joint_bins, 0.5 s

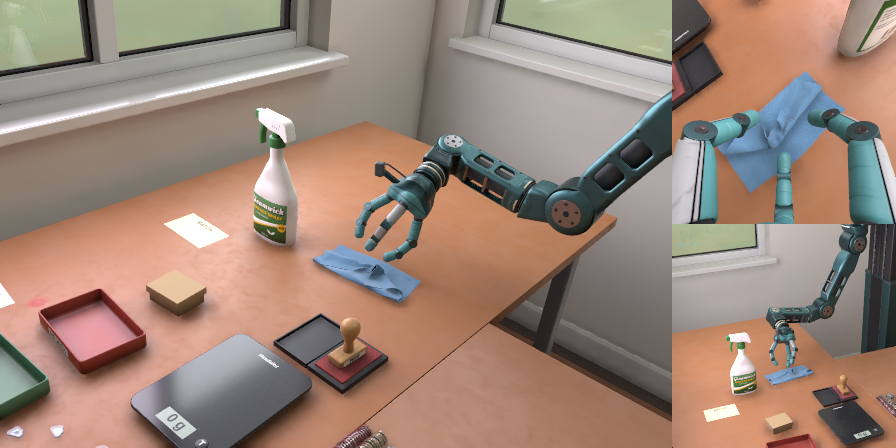R joints -4 21 80 74 -95 73, 519 223 56, 23 60 -77, 43 -77 -47, 65, tips 0 -41 152, 35 20 153, -35 20 153. Torso joints 606. Camera -121 1094 703, 56 -66 -49, -73 -68 7

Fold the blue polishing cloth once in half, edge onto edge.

97 134 165 58 129 205 128 128 128 128 128 128 128 128 128 128 128
